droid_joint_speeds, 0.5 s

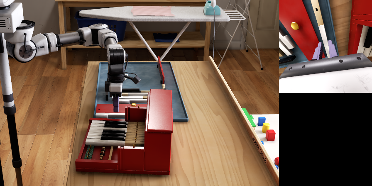R joints -31 92 87 114 86 92 100, 645 -199 50, 0 0 -100, -5 -100 0, 20. Torso joints 601. Base. Camera 654 -1842 843, 5 91 -40, 100 -5 1

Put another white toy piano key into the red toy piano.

[0.00, -0.07, 0.06, 0.00, 0.09, -0.03, -0.01, 0.82, 0.005, 0.000, 0.000, 0.000]
